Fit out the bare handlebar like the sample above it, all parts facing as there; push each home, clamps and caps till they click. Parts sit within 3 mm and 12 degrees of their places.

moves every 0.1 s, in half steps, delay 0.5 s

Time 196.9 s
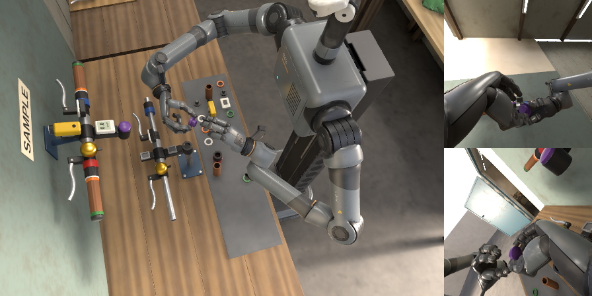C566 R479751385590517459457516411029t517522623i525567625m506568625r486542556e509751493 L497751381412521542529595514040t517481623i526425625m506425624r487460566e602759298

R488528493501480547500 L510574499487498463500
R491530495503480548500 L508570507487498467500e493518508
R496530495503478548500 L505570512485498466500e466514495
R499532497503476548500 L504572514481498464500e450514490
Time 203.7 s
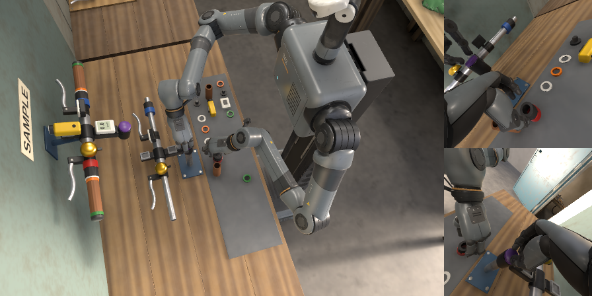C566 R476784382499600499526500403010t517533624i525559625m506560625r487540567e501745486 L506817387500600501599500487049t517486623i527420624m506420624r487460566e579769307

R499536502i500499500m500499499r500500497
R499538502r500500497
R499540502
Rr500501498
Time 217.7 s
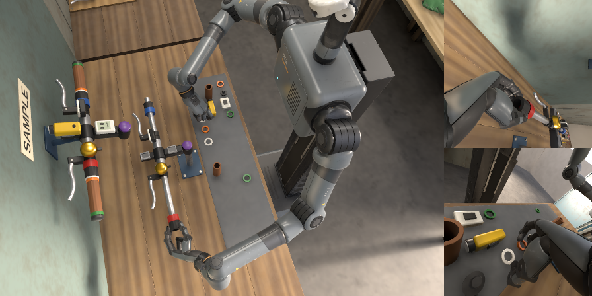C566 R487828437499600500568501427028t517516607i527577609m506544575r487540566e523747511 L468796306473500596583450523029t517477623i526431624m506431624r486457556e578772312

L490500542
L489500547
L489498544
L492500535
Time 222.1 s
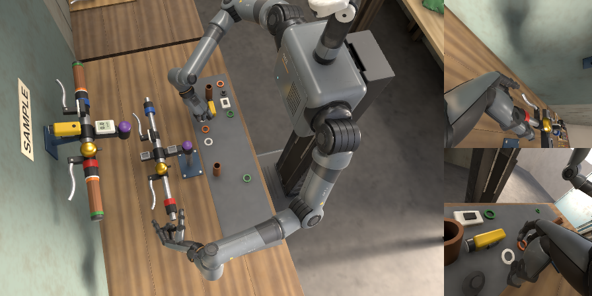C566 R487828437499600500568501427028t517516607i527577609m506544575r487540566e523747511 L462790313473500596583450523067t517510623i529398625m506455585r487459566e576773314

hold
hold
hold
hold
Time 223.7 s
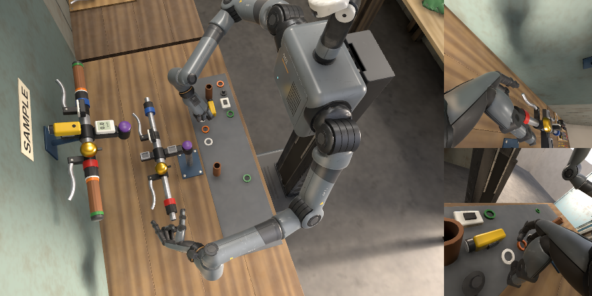C566 R487828437499600500568501427028t517516607i527577609m506544575r487540566e523747511 L462790313473500596583450523071t517513622i529396624m506456575r487459566e576773314

hold
hold
hold
hold
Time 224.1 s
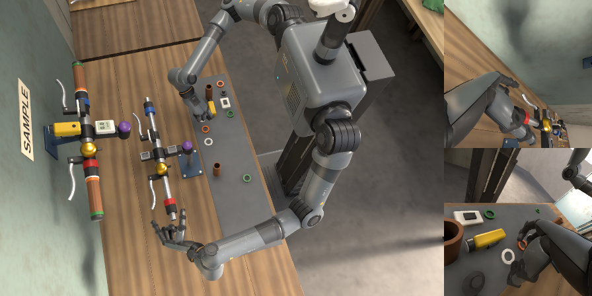C566 R487828437499600500568501427028t517516607i527577609m506544575r487540566e523747511 L462790313473500596583450523071t517513622i529396624m506456575r487459566e576773314

hold
hold
hold
hold
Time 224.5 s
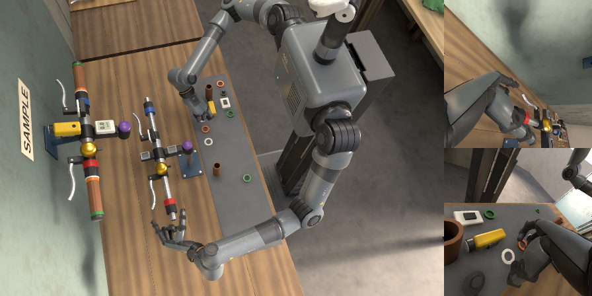C566 R487828437499600500568501427028t517516607i527577609m506544575r487540566e523747511 L462790313473500596583450523071t517513622i529396624m506456575r487459566e576773314

R500506500
R500514500
R500526500
R500534500
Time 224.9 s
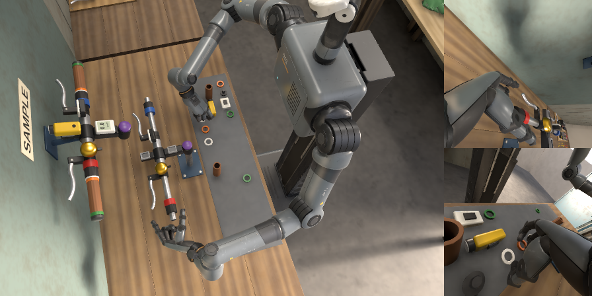C566 R487828437499600500568501427028t517516607i527577609m506544575r487540566e523747511 L462790313473500596583450523071t517513622i529396624m506456575r487459566e576773314

R500534500
R499530502499500502500
R500520500
R500510500t500503500i500497500
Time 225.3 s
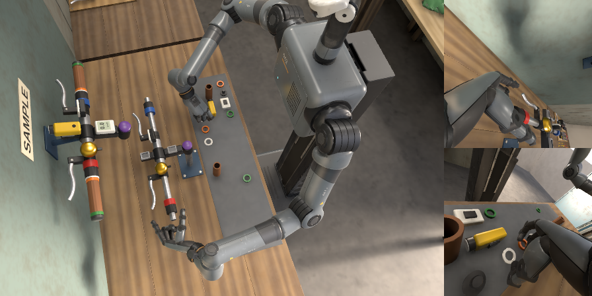C566 R487831437499600500568501427028t517516607i527577609m506544575r487540566e523748511 L462790313473500596583450523071t517513622i529396624m506456575r487459566e576773314

R500504500t500505500i500495500
hold
Rt500504500i500495500
Ri500495500
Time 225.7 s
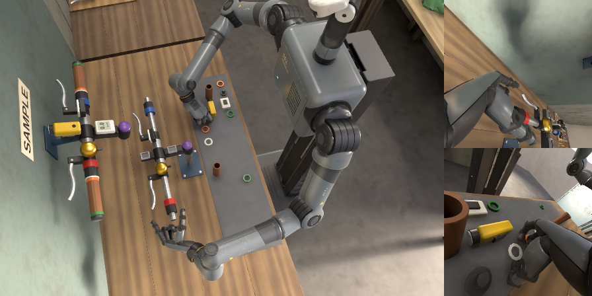C566 R487838437499600500568500427028t517516607i527577609m506544575r487540566e523751508 L462790313473500596583450523071t517513622i529396624m506456575r487459566e576773314

Rt500502500i500495500
Rt500502500i500495500
Rt500498500i500499500
Rt500501499i500498499m500500498r500500499
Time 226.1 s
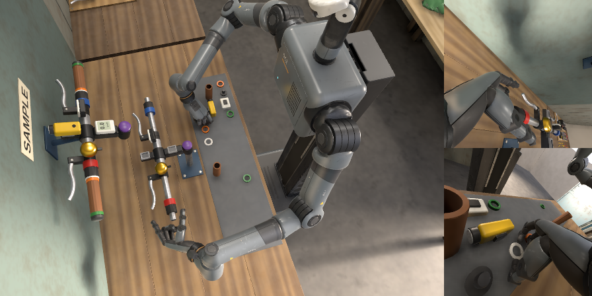C566 R487838437499600500568501427022t517520608i526573609m506544575r487540566e523752508 L462790313473499596583450523071t517513622i529396624m506456575r487459566e576773314

Rt500502499i500497498m500500497r500500497
Rt501504499i500496499 L500498500t500490502i500503501
R500496500m500500497r500500497 L503488506496502500500t500485502i499509501
R500492500t500503499m500500497r500500497 L512474516491506500500t500483498i499512501
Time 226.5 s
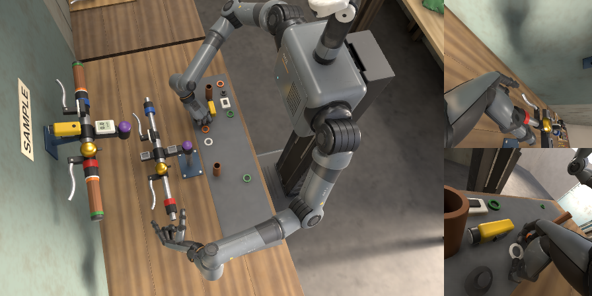C566 R487838437499600500568501427018t517522608i526568609m506544575r487540566e523752508 L462790313473499596583450523071t517513622i529396624m506456575r487459566e576773314

R498480503499502497500m500500497 L524454530483512497500t500487493i499511499
R495466509500506496500t500502499m500500497r500500497 L534436545473516494500t500488487i499509494
R485450519499514493500e497468521 L543424561466520495500t500490487i499510488
R476436530498522487500m500500497r500501498 L552426575460524493500t500496493i499511485
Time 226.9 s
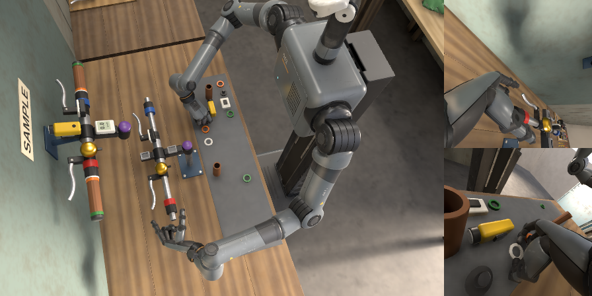C566 R487838437499600500568501427017t517522607i526568609m506544573r487540564e523752508 L462790313473500596583450523066t517509623i529397625m506456575r487459566e576773314

R464428539496532482500 L553438585458524492500t500497495i500503493
R456428544495538476500 L552452594458526492500t500498498i500503494
R451432541493540475500m500500498r500501499 L551470600455528495500t500497499i500501501m500500499
R452438535492540474500 L546486605455528498500t500499500i500502498m500500499
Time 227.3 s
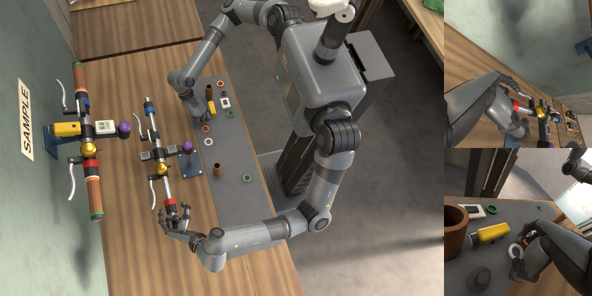C566 R486833438501600500566499425017t517523608i526569609m506544569r487540560e523749509 L468779321483517597584451523038t517490614i527413622m506456575r487459566e582771311

R453444531489540475500 L540504608456528500500i500501499m500501500
R453450526489540475500 L536518610457528503500m500500501
R456456521487540474500 L532532610458530506500
R456458516484540475500 L528542608458530509500
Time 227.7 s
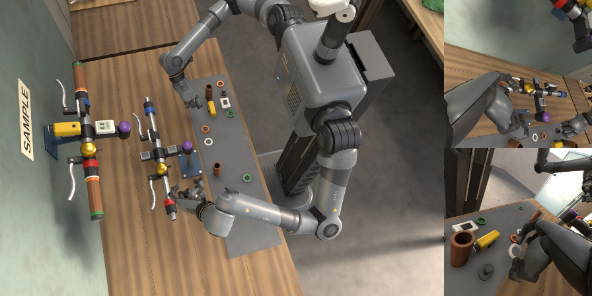C566 R478817446515599495544489411017t517523608i526569609m506544566r487541559e524741515 L481767340502548588586454523030t517485608i527421610m506456575r487459566e587766303

R458462513483538474500 L525552606461530512500
R461468512483538474500e497500498 L521562601464530514500
R462472511481536473500e501500498 L518574593467530518500
R463472509479536472500 L516582585470530520500
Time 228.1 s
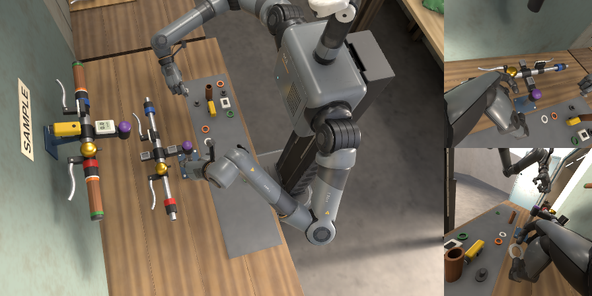C566 R468804452530593480511476404017t517523608i526569609m506544565r487542558e524737517 L490770364518575564591462519028t517484608i527423609m506457575r487459566e581761299

R468476505479534472500 L512590576473528519500
R469480503477534471500 L507596564477524519500
R469484501476532470500e512538486 L505604551482522520500
R469488501476530470500e517550482 L501608542486520517500
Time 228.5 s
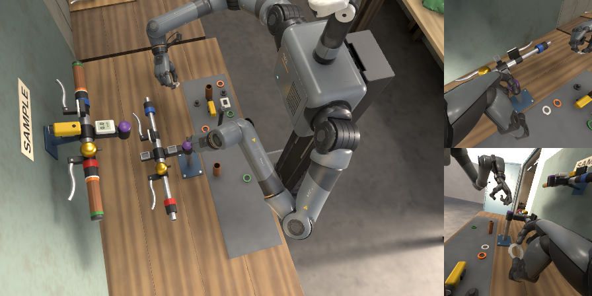C566 R459796454538582458477464410017t517523608i526569609m506544565r487542558e524737517 L495783385521592534597475507028t517484608i527423609m506456575r487459566e567762303

R471496498476528470500e517552478 L498600531489516515500
R470498492476528470500e517550475 L497588521490514513500
R470504488475526467500e512546470 L499564511495508509500
R469512482473526466500e508544465 L499540506498504503500
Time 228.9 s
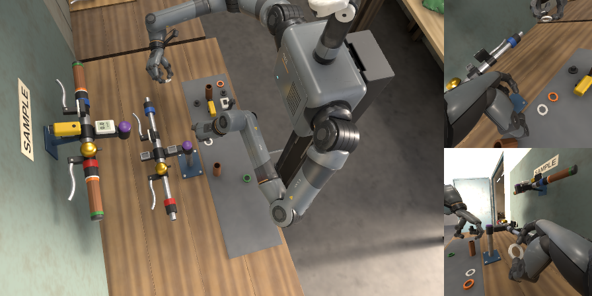C566 R452790455540564434446459427017t517523608i526569609m506544565r487542558e524740516 L497804400511599511599490490028t517484608i527423609m506456575r487459566e560766312

R466522474474524465500e500542459 L499520502499502502500
R466530467476520466500e491536456
R466534462478516467500
R469536462481512469500
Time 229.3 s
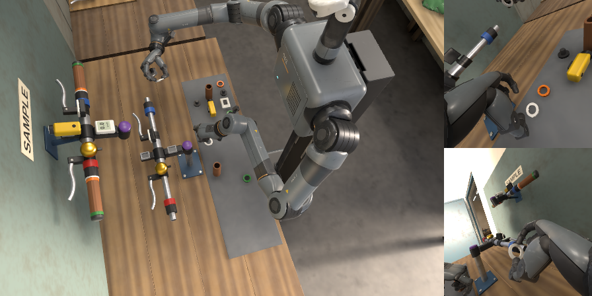C566 R445788453537540416423463448017t517523608i526569609m506544565r487542558e527751511 L496825407502600501598499479028t517484608i527423609m506456575r487459566e559770319

R477528471487508479500
R486520480494506487500
R494510490
R499504497499500497500
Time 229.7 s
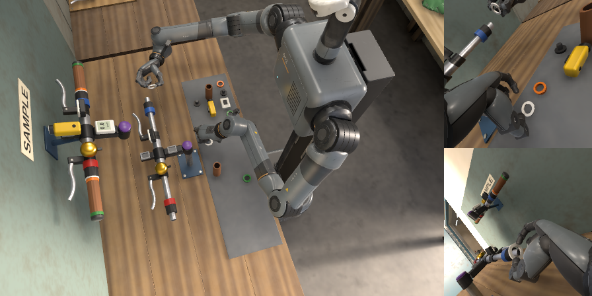C566 R437792447529513405408477469017t517523608i526569609m506544565r487542558e527760502 L496828407500600500597500478028t517484608i527423609m506456575r487459566e560771320

hold
hold
hold
hold
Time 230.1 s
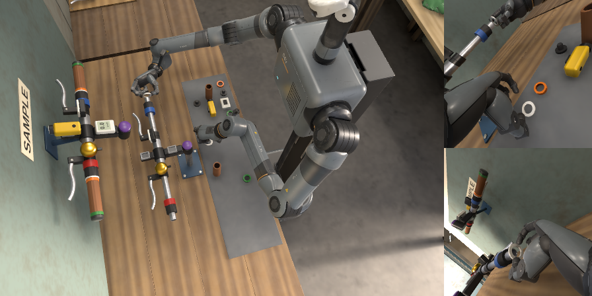C566 R432797441525501403404489475017t517523608i526569609m506544565r487542558e523763494 L496828407500600501597500478028t517484608i527423609m506456575r487459566e560771320

hold
R501498498
R500500496496502500500
R501500494492502498500
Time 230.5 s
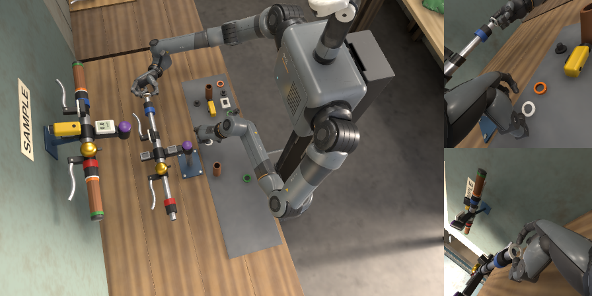C566 R432798441525500403404490475017t517523608i526569609m506544565r487542558e522763493 L496828407500600501597500478028t517484608i527423609m506456575r487459566e560771320

R500500491490500497500e502514480
R500500491489500499500
R502500488492502498500
R501500489496502500500i499495498 L500500500
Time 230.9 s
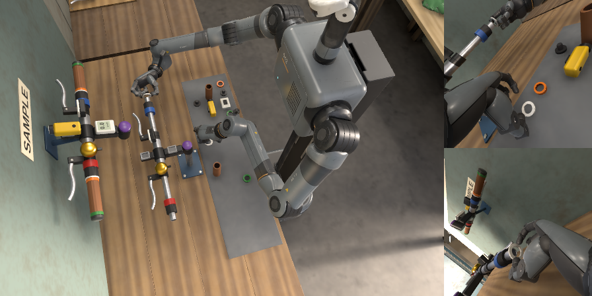C566 R432797441525500403404490476017t517523608i526569609m506544565r487542558e522763494 L496828407500600501597500478028t517484608i527423609m506456575r487459566e560771320

R503500490497500501500
R503500490
R504500489
R504500489
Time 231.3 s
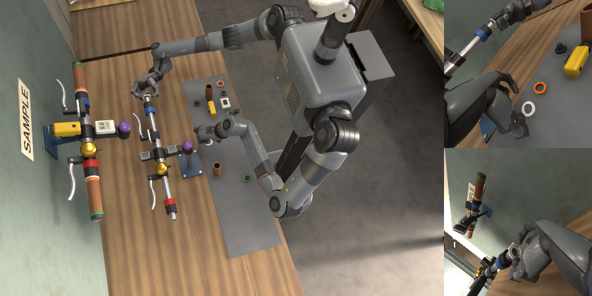C566 R432797439524492403403490477017t517523608i526569609m506544565r487542558e523766490 L496828407500600501597500478028t517484608i527423609m506456575r487459566e560771320

R503500490
R502500492
hold
hold
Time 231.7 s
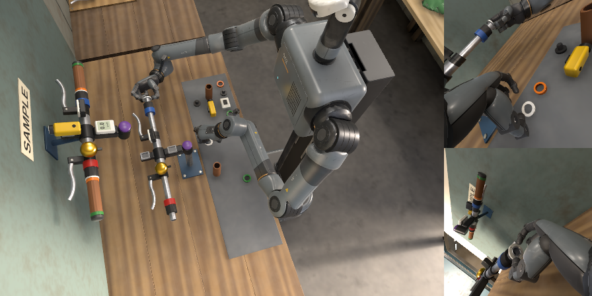C566 R433797437523491403403490478017t517523608i526569609m506544565r487542558e523767489 L496828407500600501597500478028t517484608i527423609m506456575r487459566e560771320

hold
Rt500501500i500497499 L500506500
Rt500501500i500499500 L501516498
Rt500499500i500501500 L503526499
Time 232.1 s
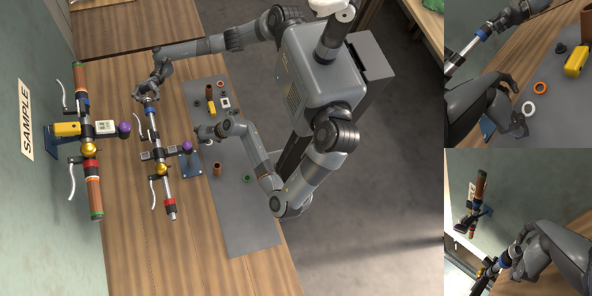C566 R433797435523491403403490478017t517523608i526569609m506544565r487542558e524767489 L496828407500600501597500478028t517484608i527423609m506456575r487459566e560771320

Rt500498500i500502500 L502534501
Rt500497500i500503500 L502534501
Rt500493500i501507500m500500504r500499503 L503530499
Ri501507500m500500506r500499505 L501520498
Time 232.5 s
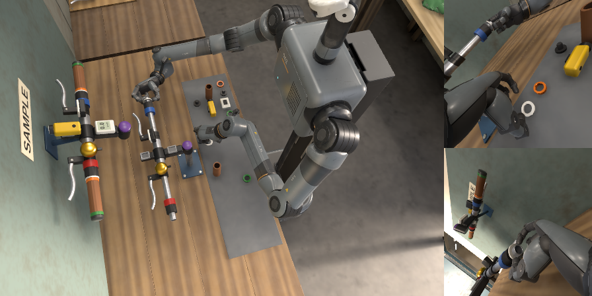C566 R433797435523491403403490478017t517523608i526568609m506544565r487542558e524767489 L496829407500600501597500478028t517484608i527423609m506456575r487459566e560771320

Rm500499507r500498506 L501510498t500497500i500503500
Rm500500506r500499505 L500504500t500495500i500505500
hold
Rr500500502 Lt500496500i500505500
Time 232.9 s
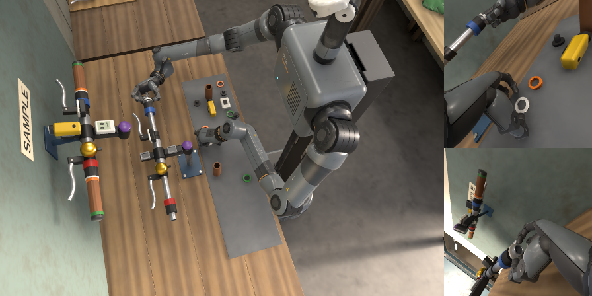C566 R433797435523491403403490478020t517521608i526571610m506544565r487542558e524767489 L496836407500600501597500478028t517484608i527423609m506456575r487459566e561772322

Rm500500501 Li500505500
Rm500500501r500500501 Li500505500
Lt500498500i500505500
Lt500502500i500501500
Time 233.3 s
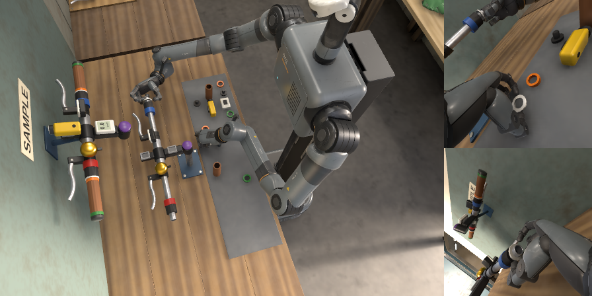C566 R433797435523491403403490477028t517515608i527577610m506543573r487540565e524767489 L496839407500600501597500478024t517481608i526426609m506456575r487459566e562773322

Lt500499499i500502499m500500498r500500499
Lt501497498i500503498m500500497r500500497
hold
R500500504 L500496500t500496499i500504499m500500497r500500497
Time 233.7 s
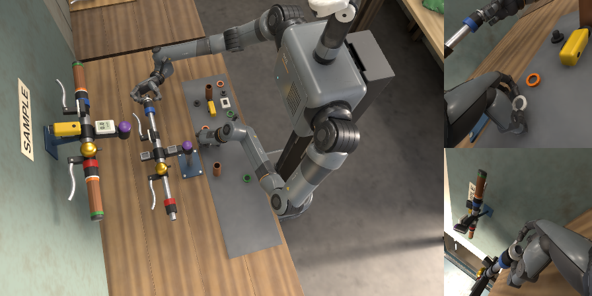C566 R433797435523491403403490477029t517515608i527577610m506544575r487540566e524767489 L496839407500600501597500478018t517478608i526431609m506456575r487459566e562773322

R498500512 L501492498m500500497r500500497
R500496525503498502500 L501480494m500500497e494492487
R505490540509496505500t500502500i500499500 L502468488501500498500m500500497r500500497
R518478558516492512500 L507456472502498492500
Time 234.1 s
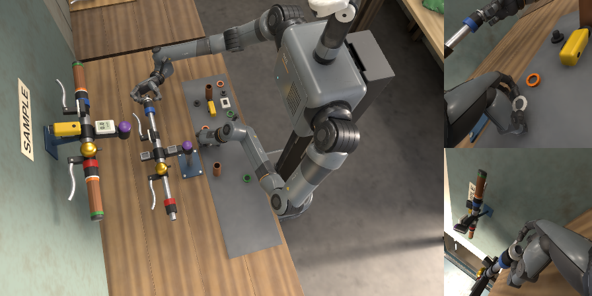C566 R433797435523491403403490477029t517515608i527577610m506544575r487540567e524767489 L496839407500600501597500478017t517478607i526432609m506456573r487459565e562773322

R530466572523490516500 L513444452504496489500m500500497r500499498
R546462581531486522500e537464576 L521438431504492484500
R558464584538484526500e544454580 L523434414507490479500
R567472580540484527500e553452576 L519432405508488477500m500499498r500499499
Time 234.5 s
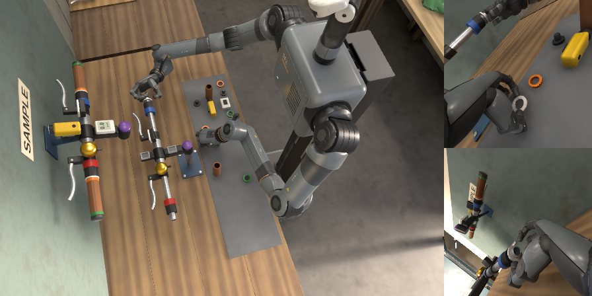C566 R433797438525493403404489476029t517515608i527577610m506544575r487540567e524767490 L496835406500600501597500478017t517477608i526431609m506456570r487459561e561772321

R573482574540482527500e557452569 L517434401508486474500
R577494567538482526500e562452561 L514436402509484473500
R580504562538484526500 L509436404509482473500
R584514555538484526500 L505438402510478471500
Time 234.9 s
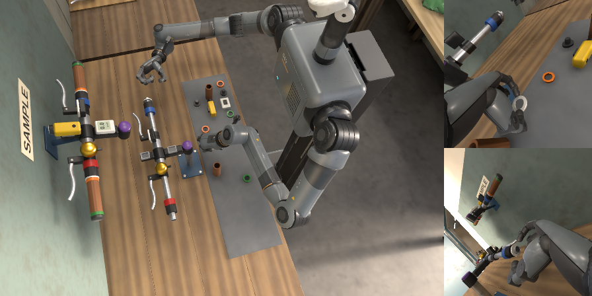C566 R442791455532517407408482465026t517517608i527576610m506544575r487540567e530761503 L500823394510599505598491482017t517477608i526431609m506456567r487459559e564767311

R583520547538486526500 L504442403512478470500e528412451
R583528540536486525500 L499444405514476471500
R583534536536486525500 L493444404516472472500
R582540530537488523500 L488448404519470471500
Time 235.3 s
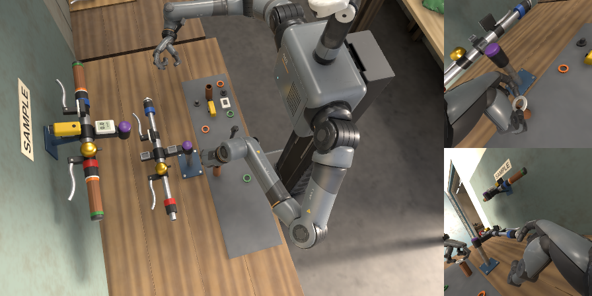C566 R458789471536551422418477448026t517517608i527576610m506544575r487540567e543750519 L504808373528595514596473491017t517477608i526431609m506455565r487458558e571753294

R579544522537490523500e576454511 L484452406520468472500
R578554512537490523500e573458505 L482456409524468474500
R575562506536490522500e567464499 L478458414526466478500
R571570497536490522500 L473464418527466481500
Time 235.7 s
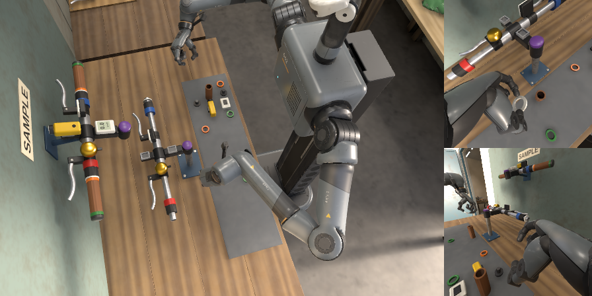C566 R477796482530577444429479433026t517517608i527576610m506544575r487540567e559740527 L506795353543585529589454504017t517477608i526431609m506455565r487458558e577735283

R564574488534490522500 L470472423529464485500
R551568483529492519500 L468482431532464488500
R540560482523492513500 L465490436533464494500
R527542485516494509500 L462500446532464500500
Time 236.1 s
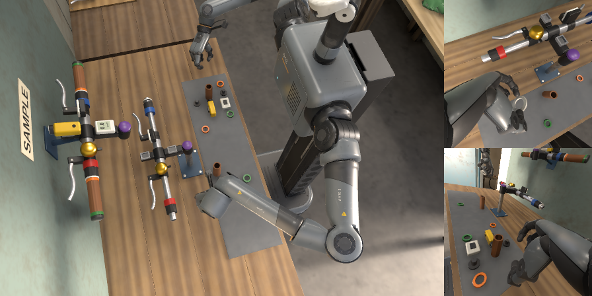C566 R494807488517594471438487422026t517517608i527576610m506544575r487540567e577731530 L502784333548569554575436515017t517477608i526431609m506455565r487458558e583722280

R514524492509496505500 L457510457532464504500
R506512497503498502500 L454524467532464509500
R503506499 L452536480531464515500
L448548491529464521500
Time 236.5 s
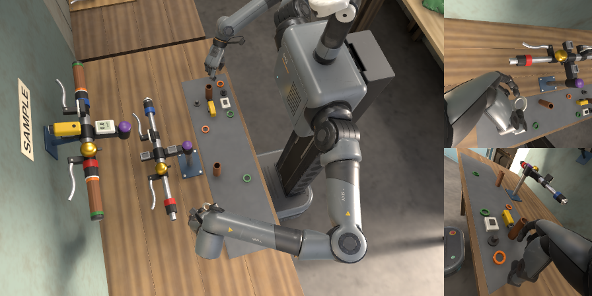C566 R506823486503600494445497417026t517517608i527576610m506544575r487540567e586726529 L495778317536548580564425517017t517477608i526431609m506455565r487458558e584720279

L445560499528466523500
L448564507526470524500
L454562513519474523500
L465546512512480519500
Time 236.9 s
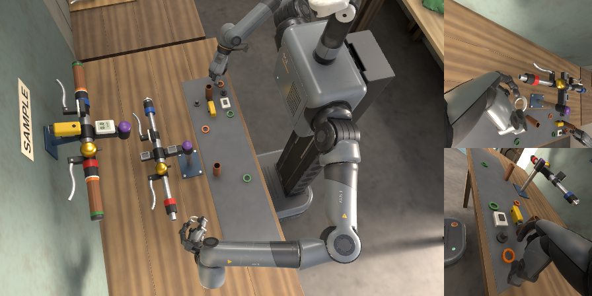C566 R509828484500600500447500415026t517517608i527576610m506544575r487540567e587726529 L484780309510527596563424515017t517477608i526431609m506455565r487458558e583727281

L479528509507488511500e492528518
L490514506504494505500
hold
hold
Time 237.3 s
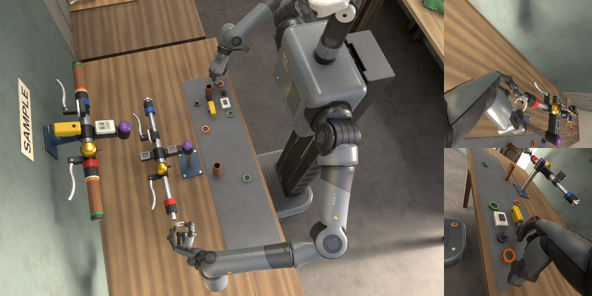C566 R509828484500600500447500415026t517517608i527576610m506544575r487540567e587726528 L472793309483506598571432516017t517477608i526431609m506455565r487458558e582743286

hold
L500502500
hold
hold
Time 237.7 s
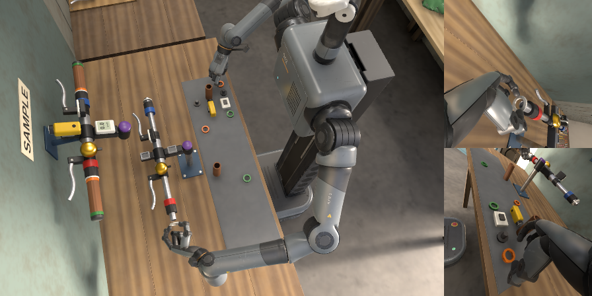C566 R509828484500600500447500415026t517517608i527576610m506544575r487540567e587726528 L467798310475499597575436518017t517477608i526431609m506455565r487458558e579751291

hold
hold
L500500504502498501500
L498500508502496501500
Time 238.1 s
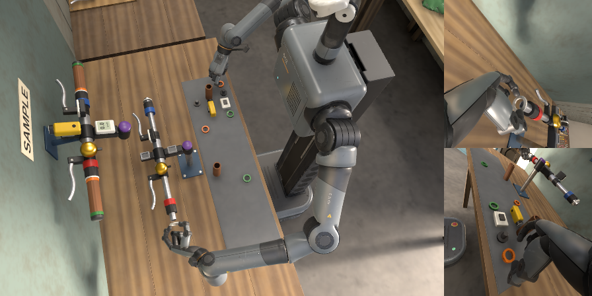C566 R509828484500600500447500415026t517517608i527576610m506544575r487540567e587726528 L467798310475499597575436519017t517477608i526431609m506455565r487458558e579751291

L497500510502496501500
L497500510502496501500
L497500510502498501500
L499500511
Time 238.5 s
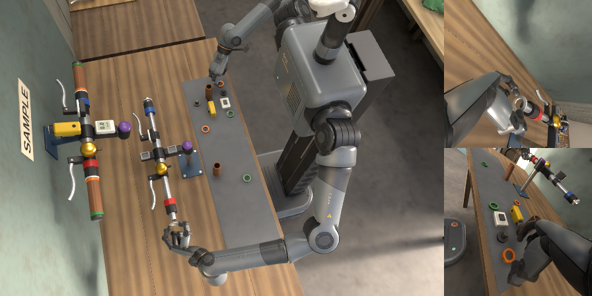C566 R509828484500600500447500415026t517517608i527576610m506544575r487540567e587726528 L467798310475499597575436519017t517477608i526431609m506455565r487458558e579751291

L498500512
L498500512
L496500511
L497500510t501498500i500506498
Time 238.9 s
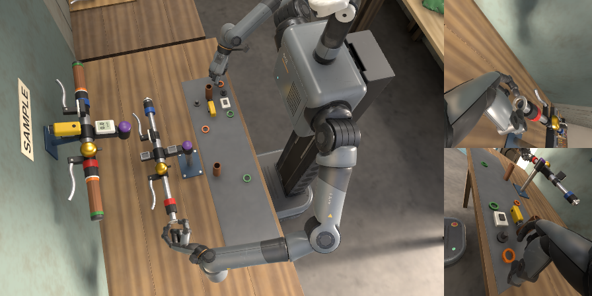C566 R509828484500600500447500415026t517517608i527576610m506544575r487540567e587726528 L466798312472497596575437520017t517477608i526431609m506455565r487458558e580752292

L498500508
L499500506
hold
hold
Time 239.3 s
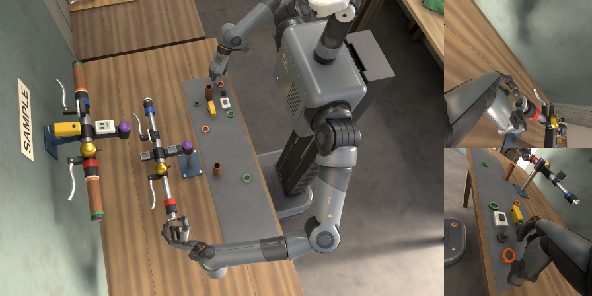C566 R509828484500600500447500415026t517517608i527576610m506544575r487540567e587726528 L466798315472497596575437520017t517477608i526431609m506455565r487458558e580752292

R500506500 Li500504498
R500514500 Lt500499499i500502499
R500526500502500501500 Lt500501500i500499500
R501534498501500503500
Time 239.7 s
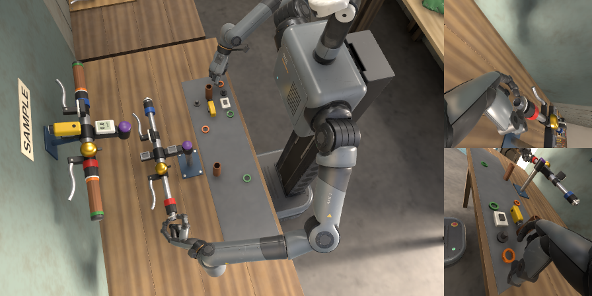C566 R509828484500600500447500415026t517517608i527576610m506544575r487540567e587726528 L465798316472497596575437520018t517478609i526432609m506455565r487458558e580752292

R499534497 Lt500502500i500498500
R499530497 Lt500505500i501494500m500501502r500501502
R500520500 Lt500507500i501491500m500501505r500501505
R499510502t500502500i500497500 Lt500505500m500500506r500502506
